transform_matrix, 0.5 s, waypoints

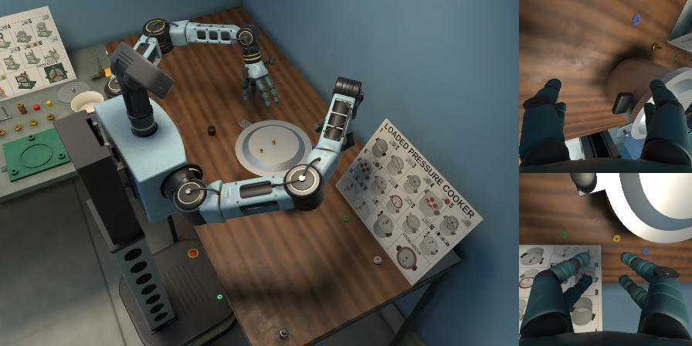R 555 -207 240, 1 6 -100, 6 100 6, 39, tips 19 -27 131, 19 28 131, -19 27 131, -19 -27 131. L 506 135 184, -6 -43 -90, 14 -90 42, 112, tips 18 66 131, 19 -66 131, -19 -66 131, -19 66 131. Base. Camera -143 -880 1282, 33 52 -78, 84 -54 0
right matrix: -0.998 0.064 0.006 0.555 0.064 0.996 0.059 -0.207 -0.003 0.059 -0.998 0.240; gripper: 0.039; thumb: 0.019 -0.027 0.131; index: 0.019 0.028 0.131; middle: -0.019 0.027 0.131; ring: -0.019 -0.027 0.131
left matrix: 0.989 0.138 -0.056 0.506 0.101 -0.898 -0.429 0.135 -0.109 0.418 -0.902 0.184; gripper: 0.112; thumb: 0.018 0.066 0.131; index: 0.019 -0.066 0.131; middle: -0.019 -0.066 0.131; ring: -0.019 0.066 0.131
base: 0.000 0.000 0.000

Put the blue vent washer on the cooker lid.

right matrix: -0.998 0.063 0.008 0.554 0.063 0.996 0.057 -0.206 -0.004 0.057 -0.998 0.240; index: 0.019 0.027 0.131; middle: -0.019 0.028 0.131; ring: -0.019 -0.028 0.131
left matrix: 0.989 0.138 -0.055 0.505 0.101 -0.897 -0.431 0.136 -0.109 0.420 -0.901 0.184; thumb: 0.018 0.065 0.131
base: 0.036 -0.052 0.139
